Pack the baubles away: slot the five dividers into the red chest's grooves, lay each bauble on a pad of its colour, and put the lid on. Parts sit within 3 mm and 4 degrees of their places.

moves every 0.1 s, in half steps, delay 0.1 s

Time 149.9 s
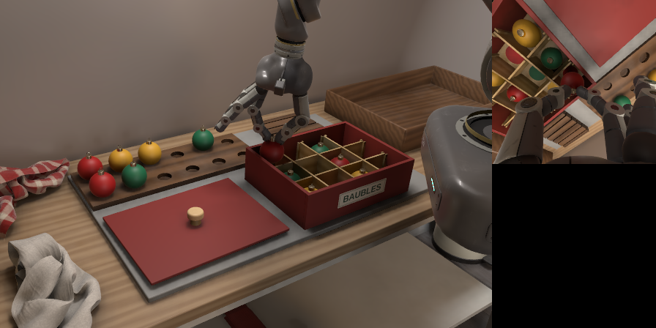C529 R519624501490599502403490523008t500483676i530610668m500514678r470610669e544474443

R500548500
R500534500
R500520500
R500508500
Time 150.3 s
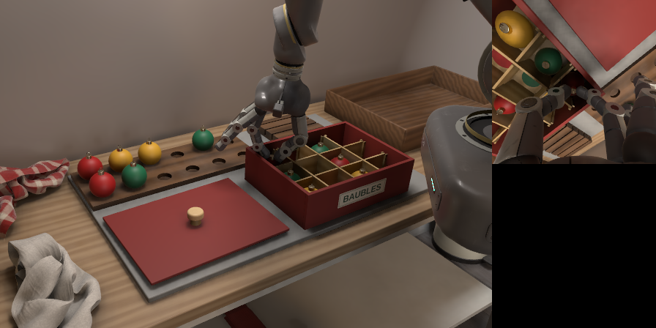C529 R519634501490599502403490523008t500483676i530610668m500514678r470610669e540480451

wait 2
Rt500501499m500498499
Rt500501500m500499500
R500498500t500498500m500502500
R500494500
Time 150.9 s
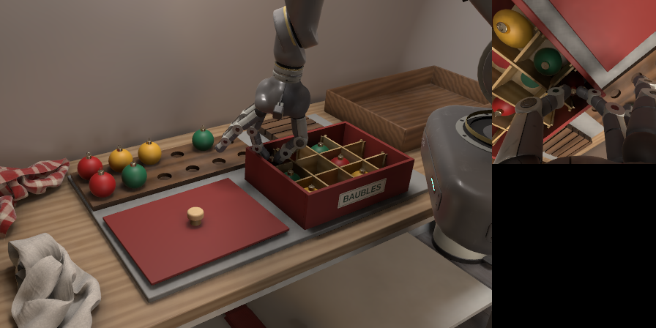C529 R519634501490599502403489523009t500483676i530610668m500514678r470610669e540480451

R500486500
R502474500t500501500i500503498m500501500r500503498
R491462496500504500500t500500501i500509494r500509494
R472450492500514500500t500500501i500511492m500501500r500511491
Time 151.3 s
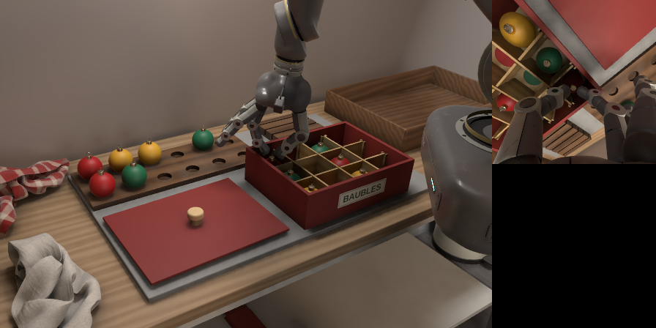C529 R519630501489599502403489523011t500481676i530611667m500516678r470611668e541478449

R450454489500524500500i500510492r500510492e478490439
R435474486500532500500i500506495
R429490484500536498500t500500499i500505496r500503497
R429498484500536498500i500505496r500505496
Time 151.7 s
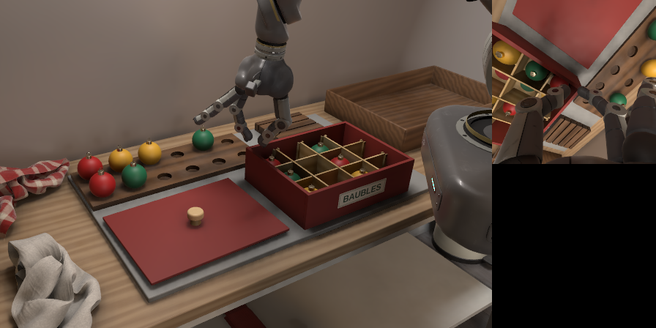C529 R507622498490599504410489542012t500481676i530621660m500517678r470620662e538476438

R429500484500536500500
R429500484500536500500i500501499r500503497
R429500484500536500500i500501499r500505496
R429500484500536500500r500505496
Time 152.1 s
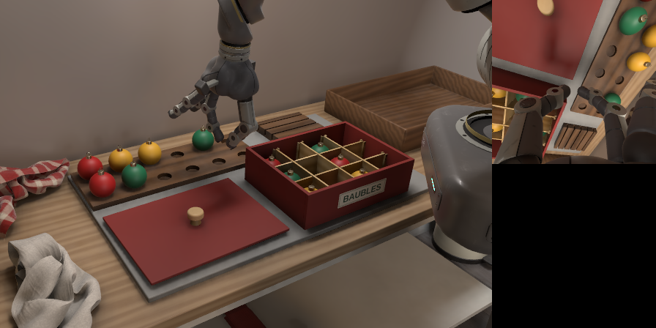C529 R491622495493600506425490566012t500481675i530623658m500517678r470620661e527482428

R429500484500536500500r500505496
R429500484500534500500r500503497
R429500484500534500500e460546458
R429500484500536500500r500501499
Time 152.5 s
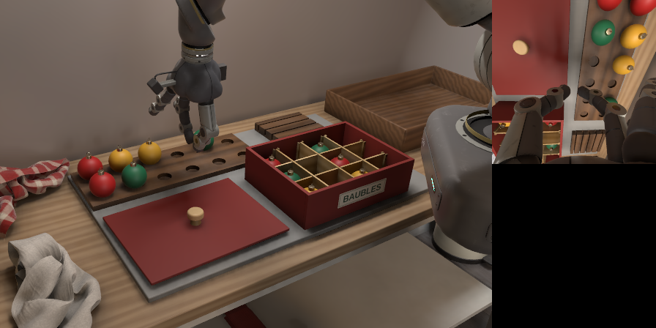C529 R475622491495600508446491584012t500481675i530623658m500517678r470623659e518491419

R427500484500536500500r500504497
R429500486500536502500
R429500486500536502500r500502498
R429500486500536500500
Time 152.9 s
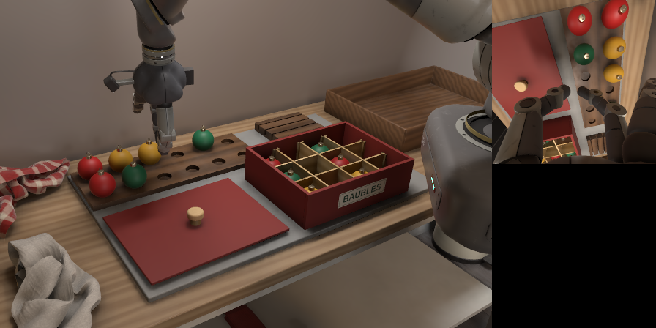C529 R459622488498600509472491596012t500481675i530623658m500517678r470625657e510502412

R429502484498536500500
R429502484498536502500
R431502485500534502500
R433506487500532502500
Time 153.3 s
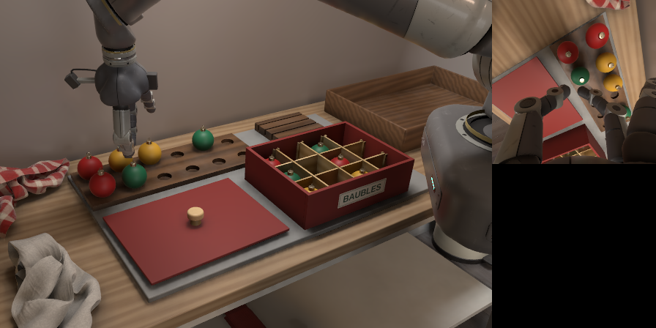C529 R443622484501600509500491600012t500481675i530623658m500517678r470625657e504514410

R442512489500528502500
R453516492500524502500
R470518493498516502500
R485518497498508500500
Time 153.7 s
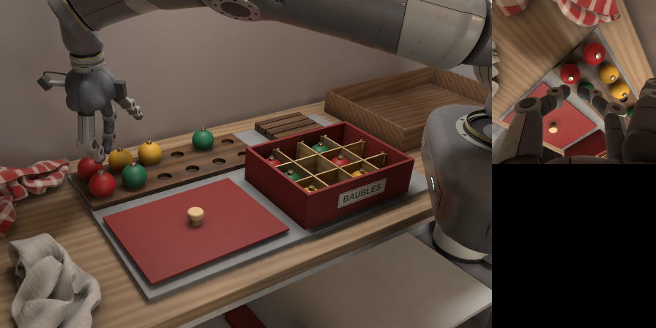C529 R431625482502600509520491598012t500481675i530623658m500517678r470625657e500526412

R494514499
R498508500500500502500e499510494
hold
hold
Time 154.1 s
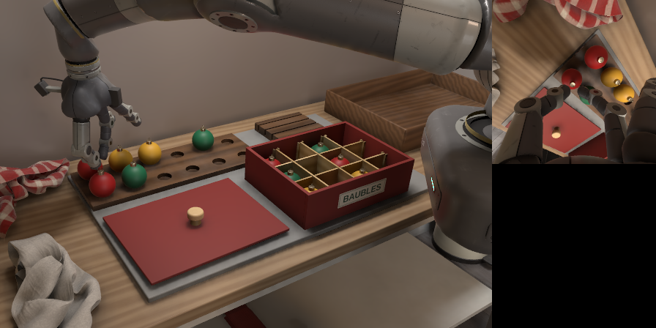C529 R430628482502600508523492597012t500481675i530623658m500517678r470625657e499530413

hold
hold
R500508500t500498500m500502500
R500520500
